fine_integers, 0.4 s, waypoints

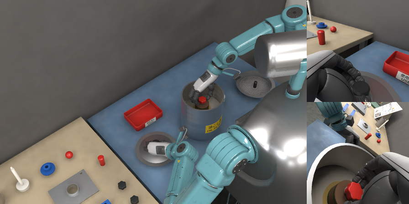R 442 3 175, 1 -1 -100, 18 98 -1, 37, tips 15 21 124, 22 73 125, 4 73 125. L 456 236 47, 62 -35 -71, -49 -87 0, 23, tips 15 -28 124, 21 -66 125, 4 -65 124. Base. Camera -305 686 1283, 58 -34 -74, -57 -82 -6
44173,340,17531,2864,31175,-205,3705,1508,2105,12435,2157,7323,12514,394,7298,12545,45558,23568,4733,26434,-6927,10983,2338,1497,-2756,12416,2129,-6648,12500,407,-6541,12445,0,0,0

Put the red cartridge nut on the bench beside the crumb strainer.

44084,395,17526,12838,28676,-128,3753,1498,2119,12435,2161,7327,12512,401,7330,12546,45583,23579,4727,26454,-6944,10986,885,1647,-5139,11624,1977,-4971,11912,413,-5822,12177,-1,1,0
